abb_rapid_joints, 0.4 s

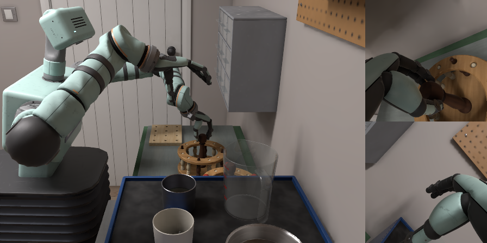R joints 91 92 -34 124 103 -87 77, 496 -237 443, 42 8 -90, 89 17 43, 81, tips 13 -10 103, 18 89 104, 3 90 105. L joints 100 44 -81 103 101 -121 156, 552 91 154, 0 0 -100, -83 -56 0, 28, tips 12 -18 105, 20 -57 106, 5 -59 106. Torso joints 181. Base. Camera 484 -1071 710, -1 92 -39, 100 1 0
T_ROB_R: MoveAbsJ [91.0,92.3,-33.5,123.9,103.1,-87.2,76.6], vmax, fine, tool0;
T_ROB_R: g_MoveTo 80.6;
T_ROB_R: Set_thumb [12.6,-10.4,103.3];
T_ROB_R: Set_index [17.8,89.0,104.3];
T_ROB_R: Set_middle [3.4,89.7,105.3];
T_ROB_L: MoveAbsJ [99.6,43.9,-80.6,103.4,100.7,-120.7,155.6], vmax, fine, tool0;
T_ROB_L: g_MoveTo 27.9;
T_ROB_L: Set_thumb [11.8,-17.7,104.6];
T_ROB_L: Set_index [20.4,-57.1,105.6];
T_ROB_L: Set_middle [5.4,-59.4,105.7];
Set_torso [180.6];
Set_base [0.0,0.0,0.0];

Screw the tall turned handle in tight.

T_ROB_R: MoveAbsJ [91.0,92.4,-33.5,123.9,103.2,-87.1,76.6], vmax, fine, tool0;
T_ROB_R: Set_thumb [12.6,-10.3,103.3];
T_ROB_R: Set_middle [3.4,89.6,105.3];
T_ROB_L: MoveAbsJ [88.8,50.9,-69.4,110.5,83.5,-102.5,115.8], vmax, fine, tool0;
T_ROB_L: g_MoveTo 10.2;
T_ROB_L: Set_thumb [13.0,-29.4,102.3];
T_ROB_L: Set_index [19.4,-53.1,104.1];
T_ROB_L: Set_middle [4.9,-53.9,103.6];
Set_base [-0.1,0.0,0.0];
